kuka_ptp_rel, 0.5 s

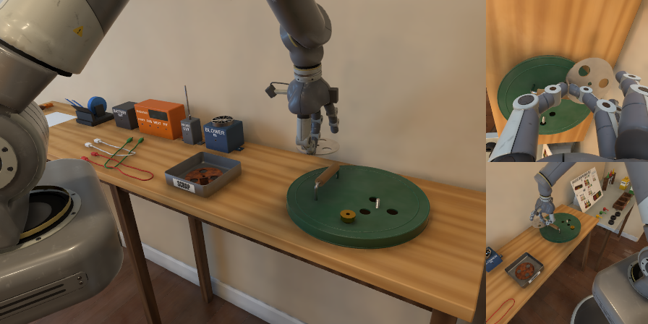R joints 4 40 25 96 -32 46 -16, 656 173 1009, 13 9 -99, 83 54 16, 0, tips 0 -10 175, 30 94 176, 0 10 177, -30 95 176. Torso joints 851. Camera 146 -482 1379, 39 81 -44, 88 -47 -8

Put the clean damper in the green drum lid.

PTP_REL {A1 -5.04, A2 -4.79, A3 -10.59, A4 5.51, A5 4.67, A6 -4.25, A7 28.83}
